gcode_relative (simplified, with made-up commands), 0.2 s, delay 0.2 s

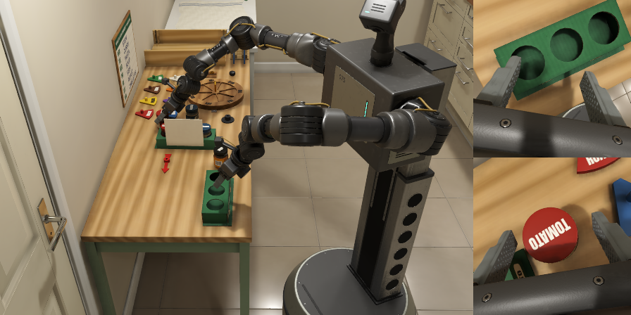R 585 -684 69, 49 -40 -77, -63 -77 0, 85. L 522 -86 147, 26 -44 -86, -86 -51 0, 68. Base. Camera 931 1098 1141, -29 -76 -59, -93 36 -1

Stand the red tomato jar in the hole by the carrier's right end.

T1 G91 G1 X0.1 Y-0.6 Z-0.3 A0.0 B0.0 C0.0 S42.9
